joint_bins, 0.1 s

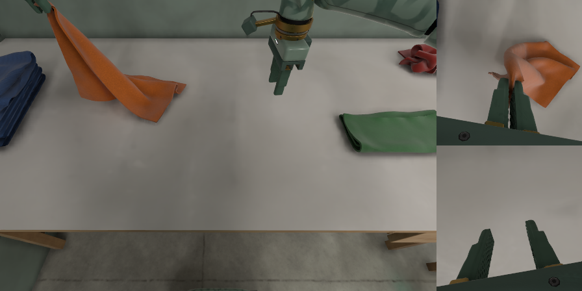R joints 113 24 -97 72 -116 108 98, 619 -147 911, -1 0 -100, 100 9 -1, 41. L joints 123 46 -85 74 125 -116 71, 651 348 1073, 34 4 -94, 10 -100 0, 4. Torso joints 205. Base. Head 0 54. Camera 200 -1 1227, 58 0 -81, 0 -100 0

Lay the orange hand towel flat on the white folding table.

128 128 128 129 128 128 129 95 129 127 127 131 129 128 132 4 128 128 134 128 128 128
